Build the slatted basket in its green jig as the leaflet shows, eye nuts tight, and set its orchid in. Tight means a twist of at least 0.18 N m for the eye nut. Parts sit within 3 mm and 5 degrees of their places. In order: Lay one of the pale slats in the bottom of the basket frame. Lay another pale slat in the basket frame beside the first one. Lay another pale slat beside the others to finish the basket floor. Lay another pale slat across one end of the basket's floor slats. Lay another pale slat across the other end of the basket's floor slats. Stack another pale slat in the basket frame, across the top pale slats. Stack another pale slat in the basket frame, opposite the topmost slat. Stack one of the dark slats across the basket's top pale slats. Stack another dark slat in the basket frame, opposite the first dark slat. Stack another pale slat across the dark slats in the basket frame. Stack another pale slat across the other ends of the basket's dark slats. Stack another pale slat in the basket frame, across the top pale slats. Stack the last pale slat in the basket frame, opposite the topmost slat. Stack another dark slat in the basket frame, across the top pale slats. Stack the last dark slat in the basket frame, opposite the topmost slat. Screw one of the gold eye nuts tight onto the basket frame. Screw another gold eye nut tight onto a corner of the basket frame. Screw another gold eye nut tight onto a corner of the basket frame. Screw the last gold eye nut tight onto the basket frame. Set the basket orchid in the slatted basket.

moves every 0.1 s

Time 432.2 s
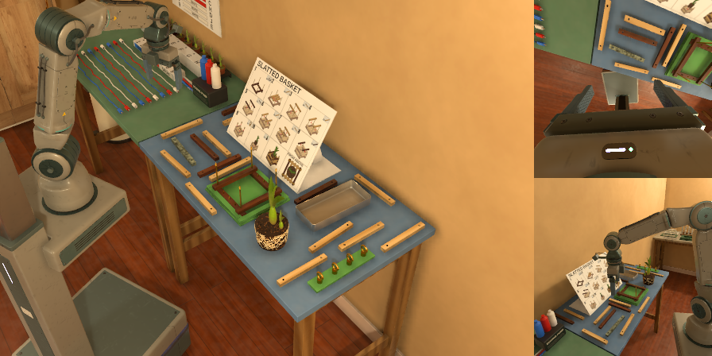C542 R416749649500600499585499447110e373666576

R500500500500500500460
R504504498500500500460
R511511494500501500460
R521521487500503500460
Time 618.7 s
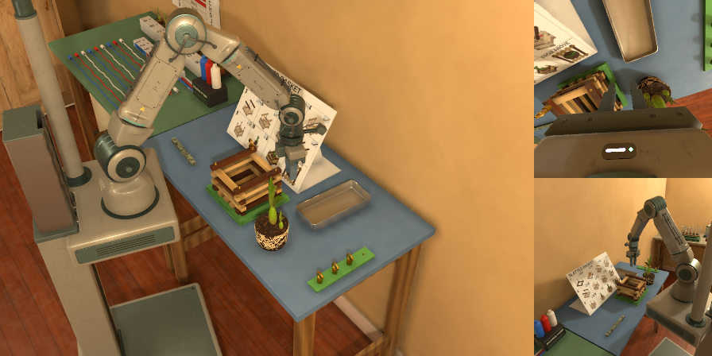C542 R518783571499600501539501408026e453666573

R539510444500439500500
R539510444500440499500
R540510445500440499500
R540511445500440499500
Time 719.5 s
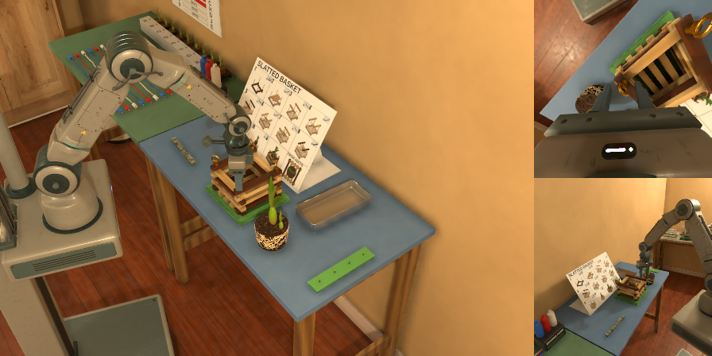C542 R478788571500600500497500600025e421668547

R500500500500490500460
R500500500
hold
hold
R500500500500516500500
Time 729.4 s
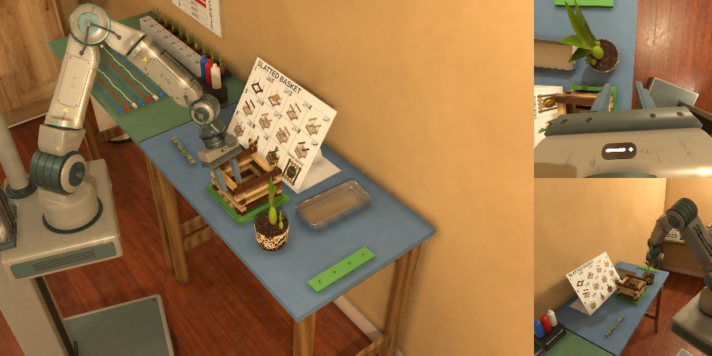C542 R474773550529592474432501427043e391666585

R507506478492466491500
R508506482494470490500
R509507485496473491500
R509506489497476492500
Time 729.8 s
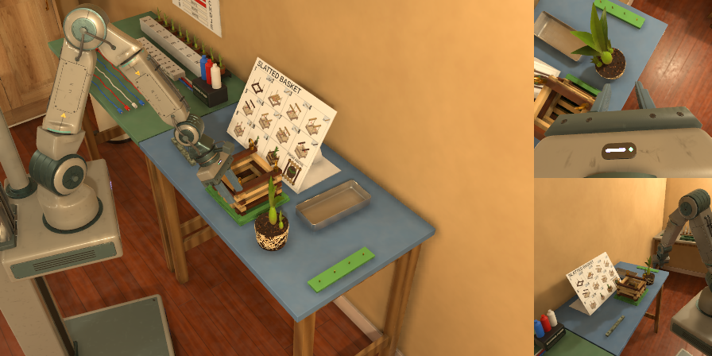C542 R478776543550585484468501405043e394658566

R509504490498479493500
R509504494499481493500e514496457
R510504494499480492500e515500463
R513507495500476491500e521505467
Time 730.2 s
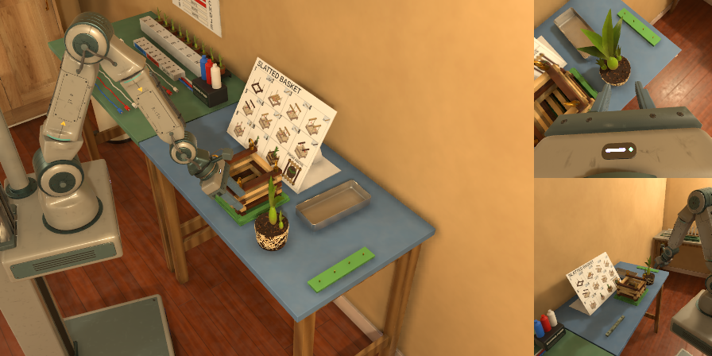C542 R482777540562578498497501400043e400656549

R515509496501473491500e526509468
R516512498502473491500
R517515499502474491500
R514516500502481494500
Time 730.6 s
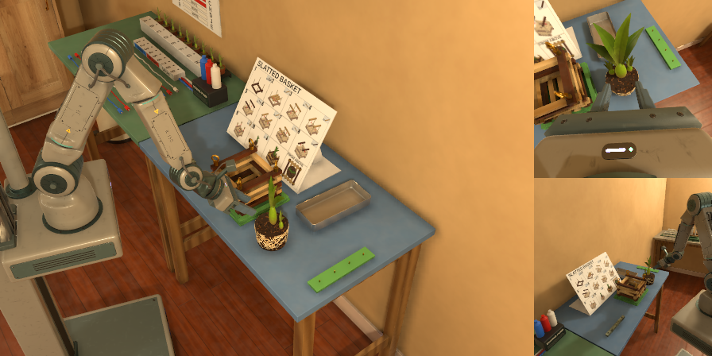C542 R489782539568570524533500406043e412661538

R509515500502490497500
R504510500
R501505500
hold
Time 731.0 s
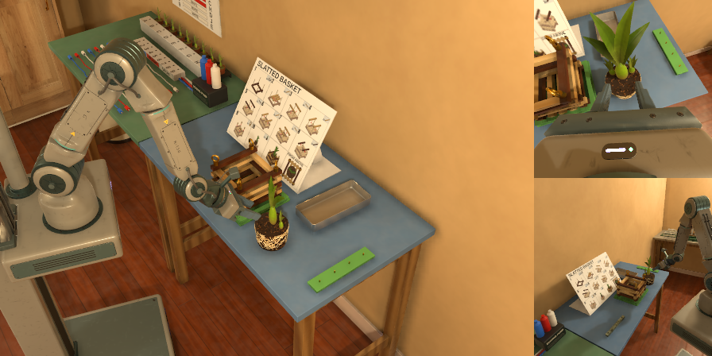C542 R490785539567568529538501407043e418665535

hold
hold
R506507503499499500500
R512513506499498500500
R518519509500498500500
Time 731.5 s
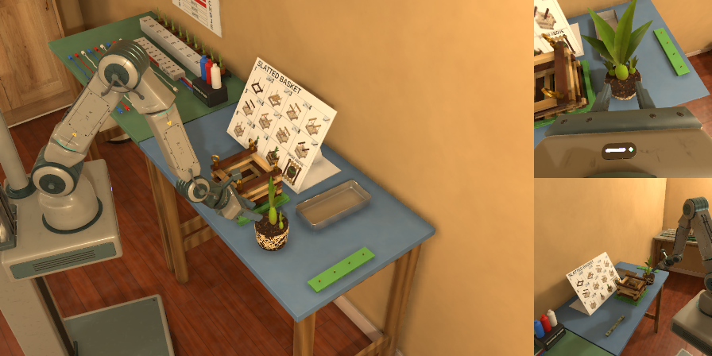C542 R493788540567568529539501408043e421667536

R519519509500498500500
R518519508
R517518507
R514514506
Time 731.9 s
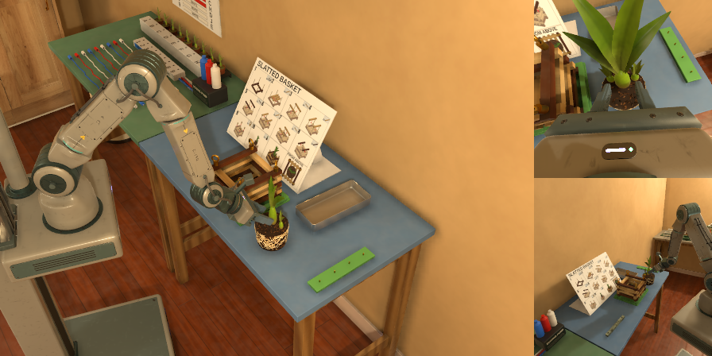C542 R500796544566569530541501409043e430674537

R510510505
R505505502
hold
hold
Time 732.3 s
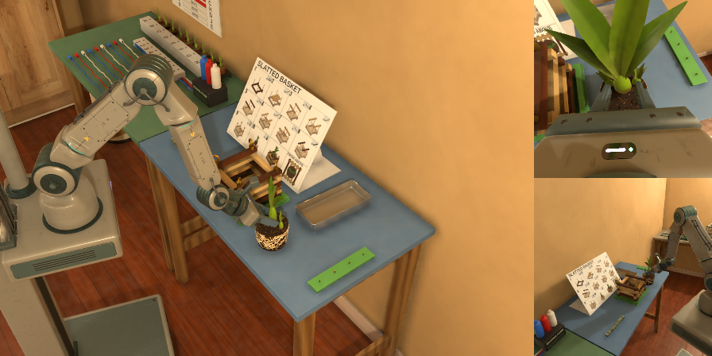C542 R503798545566568530541501409043e432677538

R500499500500500500460
R500499500500500500460
R500500500500500500470
hold
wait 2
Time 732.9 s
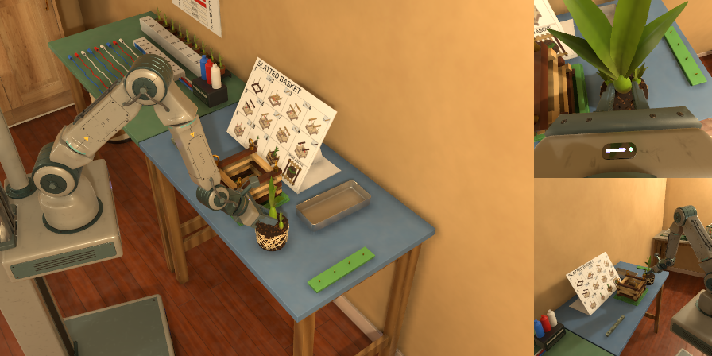C542 R503798545566568530540501409030e432677538

R500489500
R500477500
R500462501
R499453503
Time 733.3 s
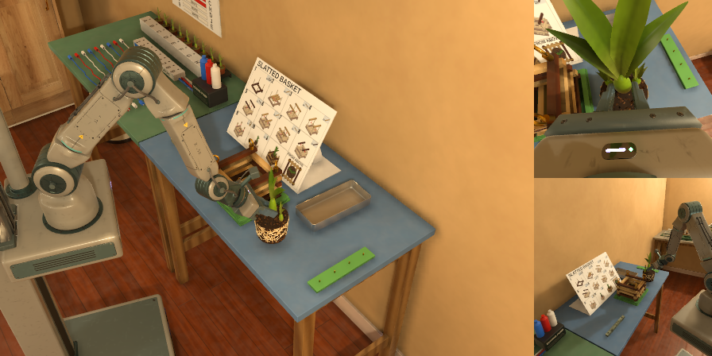C542 R503788545566569530540501409030e427671537

R500449508
R500449513
R500451519500498499500
R499452522500496499500
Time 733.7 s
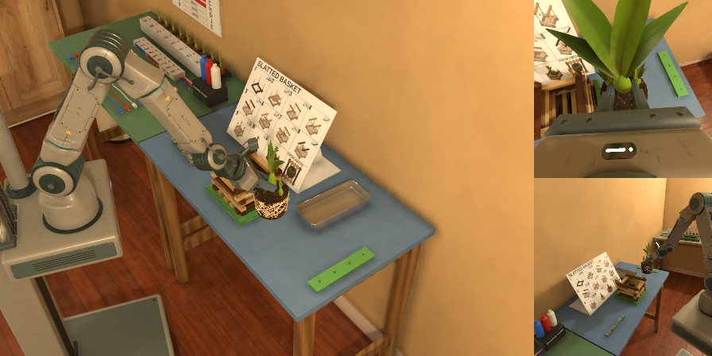C542 R502768551566568530542500409030e411660535

R497454525501494500500
R496458529501494500500
R491468535500494500500
R485479542500494500500
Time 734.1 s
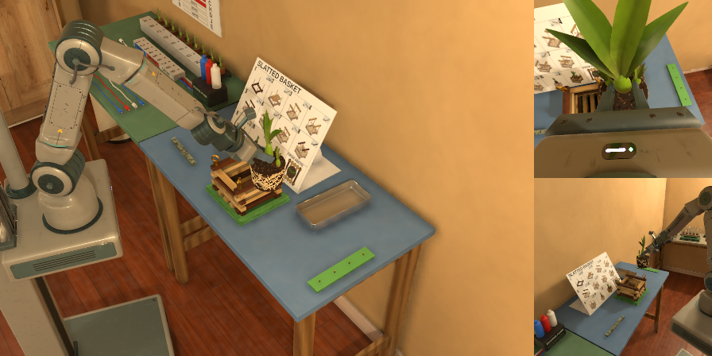C542 R500753564564568536549500413030e399654535

R479490545500494500500
R476496545500495500500
R475499545500494500500
R475500546501494500500
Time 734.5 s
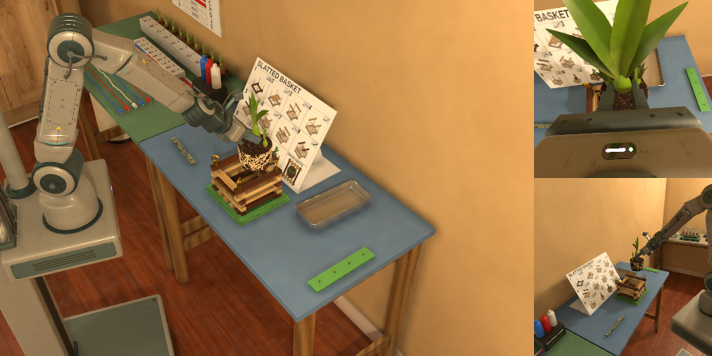C542 R491751580561569540555500416030e393652539

R477505543
R480512538500498500500
R487523525500498500500
R495529512
